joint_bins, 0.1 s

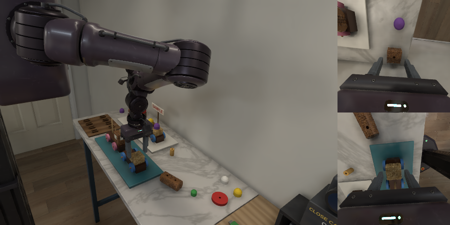R joints 81 33 -115 115 -65 -19 79, 333 -109 87, -1 0 -100, -100 -1 1, 59. L joints 71 40 -95 43 -63 2 96, 589 411 59, 7 0 -100, -4 100 0, 59. Torso joints 855. Base. Camera 10 -756 604, 53 73 -43, 82 -57 4

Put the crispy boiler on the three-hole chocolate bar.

131 135 127 129 129 131 116 129 128 128 128 128 128 128 128 137 128 128 128 128
